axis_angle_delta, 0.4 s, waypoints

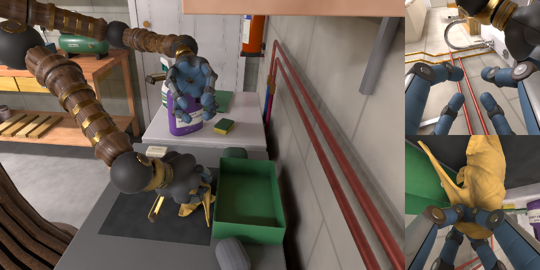R 858 91 112, 29 73 -62, -45 67 59, 7, tips 0 -25 185, 6 -13 177, -9 1 172, -14 -9 182. L 853 74 344, 37 -89 -27, -65 -4 -76, 45, tips 0 32 179, 31 0 178, 0 -32 179, -32 0 179. Base. Camera 1007 -457 610, -21 82 -52, 97 25 0

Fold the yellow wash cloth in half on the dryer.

right position: -0.4 3.1 1.0; rotation: 0.72 -0.43 0.55 3.9; gripper: 0.1; thumb: 0.0 4.2 -2.6; index: -3.5 1.3 -2.9; middle: 0.9 -2.5 -2.1; ring: 4.5 1.0 -3.6
left position: -0.2 0.1 0.2; rotation: -0.77 -0.63 0.07 0.1; gripper: 4.5; thumb: 0.0 0.0 0.0; index: 0.1 -0.1 0.0; middle: 0.0 -0.1 0.0; ring: 0.0 0.1 0.0
base: 0.0 0.0 0.0
